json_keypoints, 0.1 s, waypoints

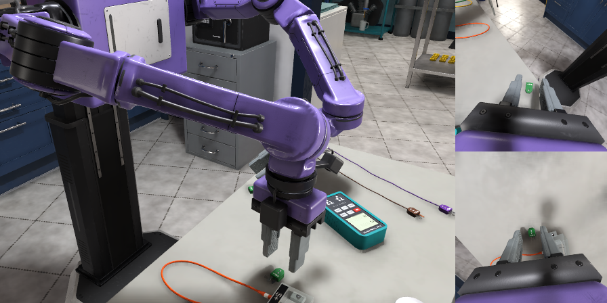R 636 -241 841, 0 0 -100, 99 -15 0, 38. L 491 -56 846, -54 -60 -59, -75 67 0, 38. Camera 819 -672 1267, -49 73 -47, 83 56 0
{"right": {"points": [636.4, -240.7, 960.9, 607.6, -236.6, 841.0, 665.0, -245.1, 840.9]}, "left": {"points": [555.1, 15.9, 916.9, 469.1, -37.0, 845.9, 512.2, -75.5, 845.8]}}

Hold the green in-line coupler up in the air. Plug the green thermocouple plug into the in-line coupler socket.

{"right": {"points": [635.9, -240.6, 938.6, 607.1, -236.5, 818.6, 664.5, -245.1, 818.6]}, "left": {"points": [555.4, 15.7, 895.3, 469.5, -37.2, 824.2, 512.6, -75.7, 824.2]}}
